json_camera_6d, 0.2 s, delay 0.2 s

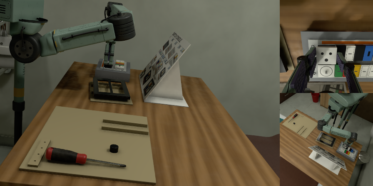R -155 -168 1719, -14 95 29, -3 -30 95, 48. Base. Camera 454, 14 -95 -29
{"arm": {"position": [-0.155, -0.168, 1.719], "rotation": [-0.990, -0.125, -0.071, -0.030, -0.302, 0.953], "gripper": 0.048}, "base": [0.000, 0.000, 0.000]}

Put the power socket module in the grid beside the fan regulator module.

{"arm": {"position": [-0.157, -0.158, 1.723], "rotation": [-0.990, -0.124, -0.071, -0.031, -0.302, 0.953], "gripper": 0.037}, "base": [0.000, 0.000, 0.000]}
